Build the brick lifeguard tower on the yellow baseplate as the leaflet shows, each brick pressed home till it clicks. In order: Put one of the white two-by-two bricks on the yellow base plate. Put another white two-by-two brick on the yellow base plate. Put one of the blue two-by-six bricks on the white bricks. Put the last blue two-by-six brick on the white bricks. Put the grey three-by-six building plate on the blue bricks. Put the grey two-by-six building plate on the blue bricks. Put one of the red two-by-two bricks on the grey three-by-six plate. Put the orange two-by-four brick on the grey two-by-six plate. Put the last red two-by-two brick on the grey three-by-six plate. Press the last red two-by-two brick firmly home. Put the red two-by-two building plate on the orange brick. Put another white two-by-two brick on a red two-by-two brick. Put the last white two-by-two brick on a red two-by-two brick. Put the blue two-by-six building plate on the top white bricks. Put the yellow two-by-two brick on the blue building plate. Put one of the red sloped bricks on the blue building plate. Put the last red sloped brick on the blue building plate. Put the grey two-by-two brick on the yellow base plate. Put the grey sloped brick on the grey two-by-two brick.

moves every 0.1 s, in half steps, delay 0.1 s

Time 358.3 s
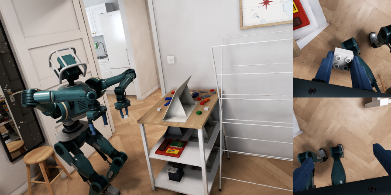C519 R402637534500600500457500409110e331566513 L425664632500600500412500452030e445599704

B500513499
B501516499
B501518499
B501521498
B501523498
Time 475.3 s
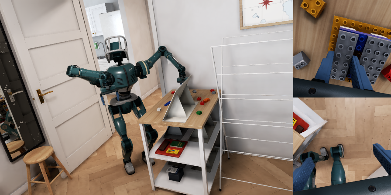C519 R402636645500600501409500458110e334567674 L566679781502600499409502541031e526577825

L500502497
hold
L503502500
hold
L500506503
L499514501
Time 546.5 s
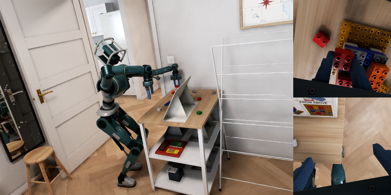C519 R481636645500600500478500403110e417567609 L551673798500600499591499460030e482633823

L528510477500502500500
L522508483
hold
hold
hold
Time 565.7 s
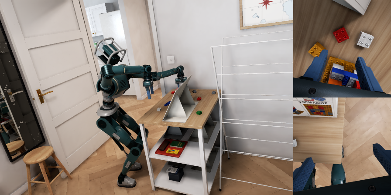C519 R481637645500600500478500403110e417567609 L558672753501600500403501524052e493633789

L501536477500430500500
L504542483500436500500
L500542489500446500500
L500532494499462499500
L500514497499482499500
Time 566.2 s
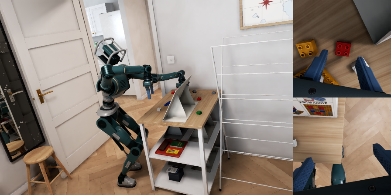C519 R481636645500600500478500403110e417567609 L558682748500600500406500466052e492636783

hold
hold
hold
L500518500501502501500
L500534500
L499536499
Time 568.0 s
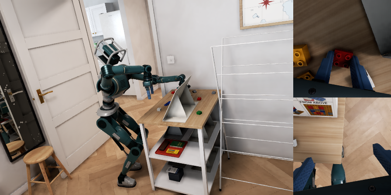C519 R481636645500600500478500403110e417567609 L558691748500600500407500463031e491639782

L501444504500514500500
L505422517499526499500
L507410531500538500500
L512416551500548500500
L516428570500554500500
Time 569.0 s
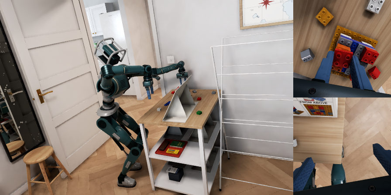C519 R481636645500600500478500403110e417567609 L565665776501600499405501532031e494625798

L505536526500514500500
L502524509500508500500
L501508501
hold
hold
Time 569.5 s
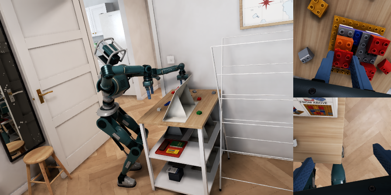C519 R481636645500600500478500403110e417567609 L566671781501600500409502541031e493626800

L501502499
L503502497503500500500
L503504497
L501504499500500500500
L500504500
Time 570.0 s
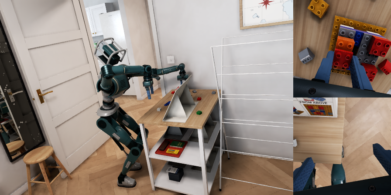C519 R481637645500600500478500403110e417567609 L567672781501600501409501541031e494626799

L500504500
L501504499
L503502500
L501500501
hold
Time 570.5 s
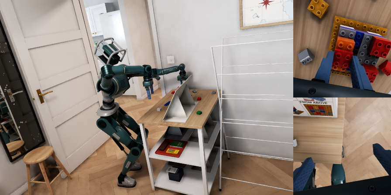C519 R481636645500600500478500403110e417567609 L567672780501600500409501541031e494626798

L497500503
L497502500
hold
L500502497
L500504497
L501506499
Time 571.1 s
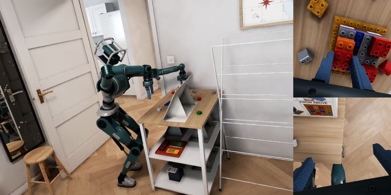C519 R481636645500600500478500403110e417567609 L567672781501600500409501541031e494627799

L500514500
L500520500
L500524500
L500524500
hold
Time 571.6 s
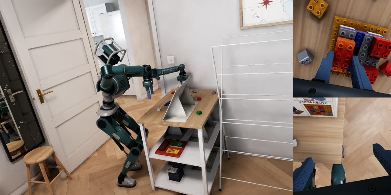C519 R481636645500600500478500403110e417567609 L567673781502600500409502541031e494627799

L500522500
L500514500
L500506500
L500504500
hold
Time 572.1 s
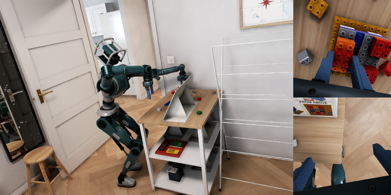C519 R481637645500600500478500403110e417567609 L567673780502600500409501541031e494627799

hold
L500502500500500500510
L500502500500500500508
hold
hold
L499490499
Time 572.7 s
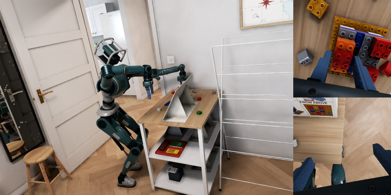C519 R481636645500600500478500403110e417567609 L567673780502600500409501541039e493627799

L495468494e501500499
L481462477500500500513e497508506
L461478449
L448498434
L445512428
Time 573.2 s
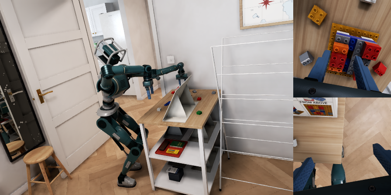C519 R481636645500600500478500403110e417567609 L562667775502600500409501541048e492629800

L445522428499498501500e488528505
L445530431e491522505
L454538441e493516504
L462546450e493518498
L474544466
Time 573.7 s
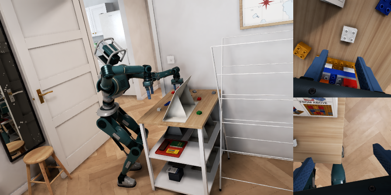C519 R481637645499600500478500403110e417567609 L548674757502600501409501541052e490637802

L484540482
L493528493
hold
hold
hold
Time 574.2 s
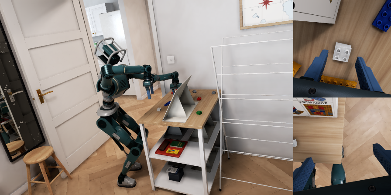C519 R481636645500600500478500403110e417567609 L544683752501600500409501541052e488641801

L503514500
L503528500
L500532500
L500524500
L500516500
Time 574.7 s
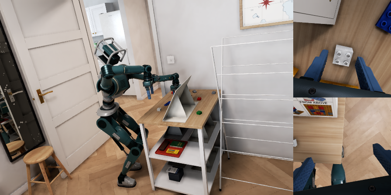C519 R481636645500600500478500403110e417567609 L544687752501600500409501541052e487642801

L500510500
hold
hold
L499500499499498501460
L500500500499498501460
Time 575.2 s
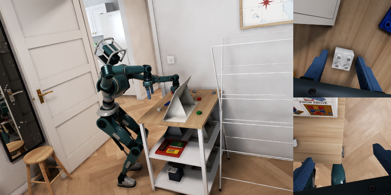C519 R481636645500600500478500403110e417567609 L544690752501600500409501541052e487643801

L500500500500500500460
L500500500500500500460
L500500500500500500500
hold
L500496500
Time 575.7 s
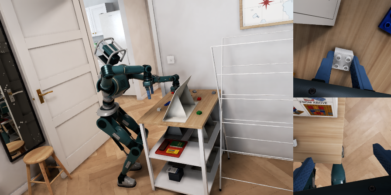C519 R481636645500600500478500403110e417567609 L544690752501600500408501540030e487643801

L500474503
L502448511
L506430530
L508428550
L511436568500502500500e501462545
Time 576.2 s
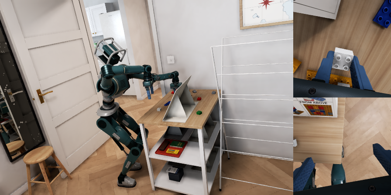C519 R481636645500600500478500403110e417567609 L544680755501600500408501540030e488640803

L515450581e496458552
L514468580
L511484571
L508500556
L507510537
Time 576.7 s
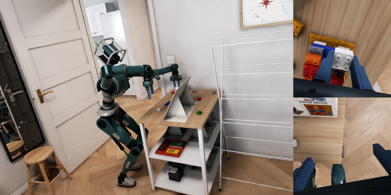C519 R481636645500600500478500403110e417567609 L548668775501600499409501541030e486631815

L503510519
hold
L500502500
hold
hold
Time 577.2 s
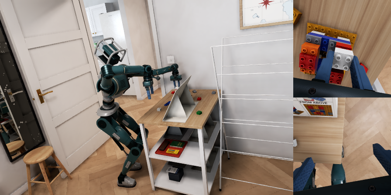C519 R481636645500600500478500403110e417567609 L549670780501600500409501541030e485631818

hold
L500504500500502500500
L501508499
L500508500
L500504500
L500502500
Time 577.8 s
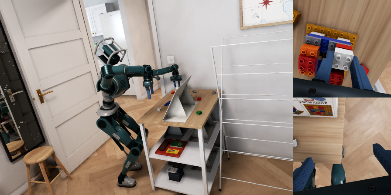C519 R481636645500600500478500403110e417567609 L549671780501600500409501542030e485632818

L500502500
L499502501
hold
L499502499
L500502497
hold
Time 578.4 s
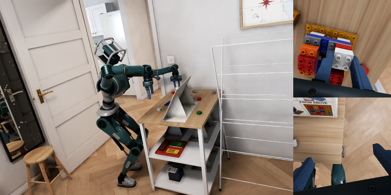C519 R481636645500600500478500403110e417567609 L549671780501600500409501542030e485632818

L501502499
L503504500
L500506500
L500514500
L500520500
L500524500
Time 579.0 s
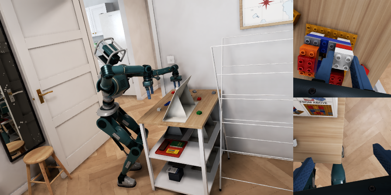C519 R481636645500600500478500403110e417567609 L549672780501600500409501542030e485632818

L500524500
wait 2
L500514500
L499506501
L499504501
hold
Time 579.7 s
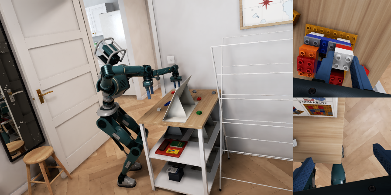C519 R481637645500600500478500403110e417567609 L549672780501600500409501542030e485632818

hold
hold
L500504500501500501510
L500504500501500501509
hold
hold
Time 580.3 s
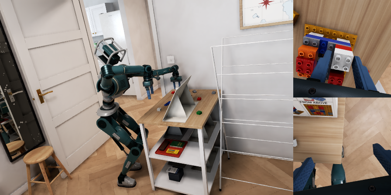C519 R481636645500600500478500403110e417567609 L549673780501600500409501542039e485632817

L500494500
L496472496500502500500
L489452485500506500513
L471458456499516499500e507480502
L451480426500530500500e506478503
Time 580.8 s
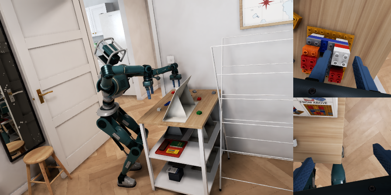C519 R481636645500600500478500403110e417567609 L547666777501600500411501545046e486630817

L439496413500540500500e507484496
L437500408500548500500e509486489
L437504408500554500500e514488479
L437508408499558501500
L436510410500560503500
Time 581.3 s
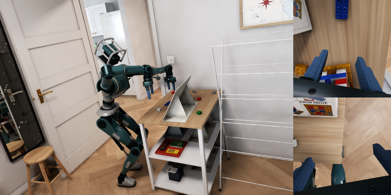C519 R481636645500600500478500403110e417567609 L530665753502600500438501578052e488626815

L437512411500562503500
L439514410500564500500
L440516411500564500500
L439518410499562501500
L439520413499558501500
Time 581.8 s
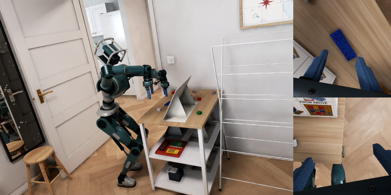C519 R481636645500600500478500403110e417567609 L513669729501600500493500600052e492629802

L440524414500554500500
L443528414499548499500
L448534423499540501500
L455538436499532501500
L471538456499522499500
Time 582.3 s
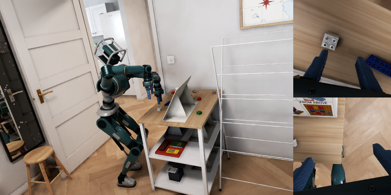C519 R481636645500600500478500403110e417567609 L497677707501600500538500592052e494632783

L483536475499514499500
L493522490
L497506497
L500500500500500500500
L500500500
L500502500
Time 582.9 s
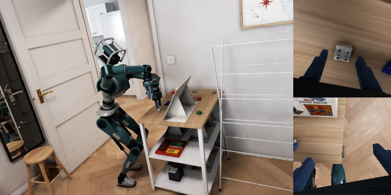C519 R481636645500600500478500403110e417567609 L494683702501600499546500589052e492635777

L500514500
L501526501
L500530503
L499526501
L500516500
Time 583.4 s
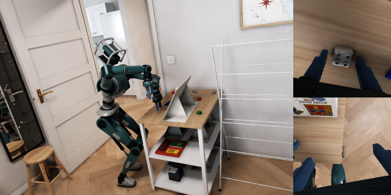C519 R481636645500600500478500403110e417567609 L493688702501600499546500589052e492637777

L500510500
L500504500
hold
L500500500499500501460
L500500500499500501460
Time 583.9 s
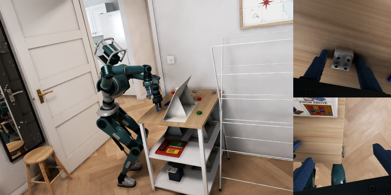C519 R481636645500600500478500403110e417567609 L494690702501600499546500589052e491638777

L500500500500500500460
L500500500500500500460
L500500500500500500466
hold
L500496500
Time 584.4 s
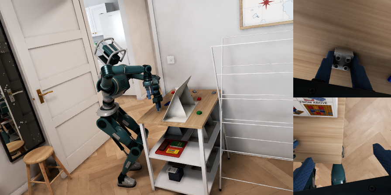C519 R481636645500600500478500403110e417567609 L494690702501600499546501589030e491638778

L501472501
L505446506
L513426520
L523418536
L535424552
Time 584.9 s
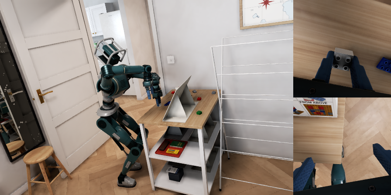C519 R481637645500600500478500403110e417567609 L496677705501600499546501589030e493634779

L543434564501498501500e512444557
L547446571e507444564
L549454574e499464564
L552464580500498500500
L553470581
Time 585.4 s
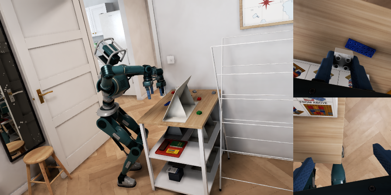C519 R481637645500600500478500403110e417567609 L508661723500600499545501589030e495621795

L555476583
L555480583501498499500
L556486584
L556490584
L557494586500498500500
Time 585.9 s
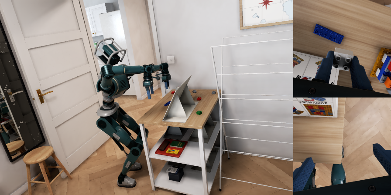C519 R481636645500600500478500403110e417567609 L523655746501600499544501590030e491617812

L556496584
L554500586
L556504587501498499500
L557510586
L556516584
